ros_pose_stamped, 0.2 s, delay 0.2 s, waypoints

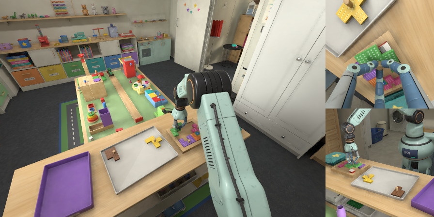R 523 -256 95, 0 0 -100, 36 -93 0, 9, tips 0 -12 146, 11 6 147, -12 6 146. Base. Camera 44 164 750, 66 -42 -63, -54 -84 0
pose: {position: {x: 0.5230, y: -0.2557, z: 0.0945}, orientation: {x: -0.983, y: -0.183, z: 0.000, w: 0.002}}
gripper: {position: 0.0093}
thumb: {thumb_x: 0.0000, thumb_y: -0.0124, thumb_z: 0.1458}
index: {index_x: 0.0108, index_y: 0.0061, index_z: 0.1468}
middle: {middle_x: -0.0117, middle_y: 0.0061, middle_z: 0.1464}
base: {forward: 0.0000, left: 0.0000, turn_left: 0.000}

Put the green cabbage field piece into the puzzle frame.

pose: {position: {x: 0.5211, y: -0.2754, z: 0.0904}, orientation: {x: -0.974, y: -0.227, z: -0.001, w: -0.003}}
gripper: {position: 0.0000}
thumb: {thumb_x: 0.0000, thumb_y: -0.0048, thumb_z: 0.1419}
index: {index_x: -0.0009, index_y: -0.0008, index_z: 0.1402}
middle: {middle_x: -0.0005, middle_y: 0.0003, middle_z: 0.1404}
base: {forward: -0.0007, left: 0.0004, turn_left: 0.000}
